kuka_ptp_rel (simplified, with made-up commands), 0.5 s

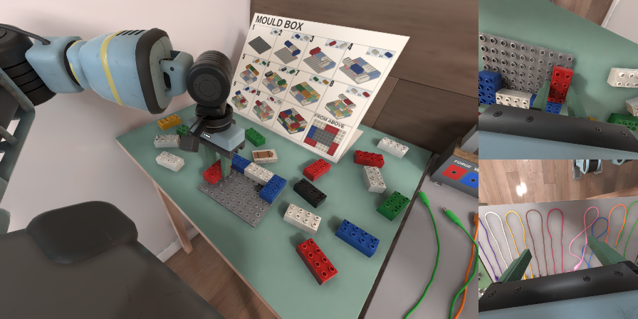R joints 147 80 -85 120 -71 112 -136, 379 -400 156, 0 -1 -100, 0 100 -1, 110. L joints 142 58 -106 119 99 -86 56, 454 273 31, 0 0 -100, 5 100 0, 31. Torso joints 319. Base. Head 35 44. Camera 209 47 373, 59 41 -69, 57 -82 0

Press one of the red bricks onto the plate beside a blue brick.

L: PTP_REL {A1 -1.03, A2 -1.04, A3 0.02, A4 -2.05, A5 -0.51, A6 0.50, A7 -1.48}
L: GRIP(0.3)
